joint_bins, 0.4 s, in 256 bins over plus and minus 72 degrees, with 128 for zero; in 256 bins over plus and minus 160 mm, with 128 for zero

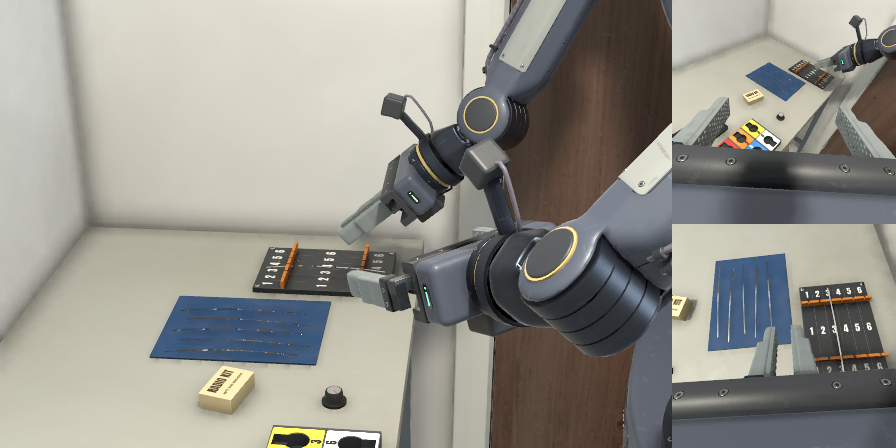R joints -3 33 -1 123 16 -24 145, 533 -155 113, 73 15 -66, 20 -98 0, 14. L joints 43 -13 -2 136 64 66 53, 341 230 286, 66 -67 -34, -69 -72 8, 110. Torso joints 507. Camera 135 1026 707, 30 -85 -43, -95 -33 -2

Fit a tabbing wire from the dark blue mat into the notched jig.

127 127 128 129 129 128 128 32 128 128 128 128 128 128 128 255 128
